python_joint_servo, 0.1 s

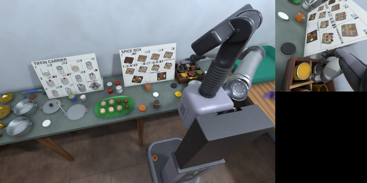R joints 112 55 43 99 -62 -26 -27, 519 -163 101, 0 0 -100, 64 77 0, 54, tips 12 6 104, 20 73 105, 5 73 106, -8 34 55. Torso joints 755. Base. Camera -264 340 916, 62 -11 -78, -20 -98 -2
arm.servo_j([1.963, 0.951, 0.758, 1.730, -1.089, -0.449, -0.476])
arm.gripper.move(0.054)
arm.move_thumb(0.012, 0.006, 0.104)
arm.move_index(0.020, 0.073, 0.105)
arm.move_middle(0.005, 0.073, 0.106)
arm.move_ring(-0.008, 0.034, 0.055)
torso.move(0.755)
base.move(0.000, 0.000, 0.000)

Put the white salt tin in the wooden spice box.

arm.servo_j([2.072, 0.976, 0.636, 1.876, -1.203, -0.386, -0.334])
arm.gripper.move(0.055)
arm.move_thumb(0.012, 0.005, 0.104)
